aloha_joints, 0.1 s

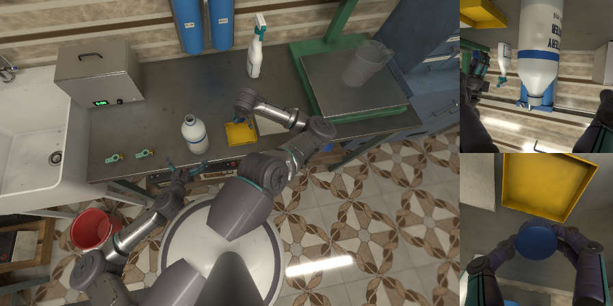R joints 136 121 41 127 -125 -91 -53, 207 -401 119, 17 -19 -97, 41 91 -11, 27, tips 0 -20 95, 8 18 97, -8 18 96. L joints 58 12 86 119 5 53 150, 252 -148 163, 42 -80 -42, 89 46 0, 83, tips 0 63 88, 8 -63 88, -8 -62 88. Torso joints 376. Camera 12 -46 789, 21 -30 -93, -82 -57 0
[1.006, 0.209, 1.496, 2.074, 0.083, 0.919, 2.622, 1.00, 0.000, 0.063, 0.088, 0.008, -0.063, 0.088, -0.008, -0.062, 0.088, 2.378, 2.114, 0.719, 2.215, -2.180, -1.586, -0.929, 0.32, 0.000, -0.020, 0.095, 0.008, 0.018, 0.097, -0.008, 0.018, 0.096, 0.376]

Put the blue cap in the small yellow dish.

[1.012, 0.218, 1.499, 2.094, 0.090, 0.930, 2.621, 1.00, 0.000, 0.063, 0.087, 0.008, -0.063, 0.088, -0.008, -0.063, 0.088, 2.407, 2.152, 0.498, 2.114, -2.300, -1.419, -0.919, 0.14, 0.000, 0.013, 0.075, 0.008, -0.010, 0.083, -0.008, -0.009, 0.083, 0.374]
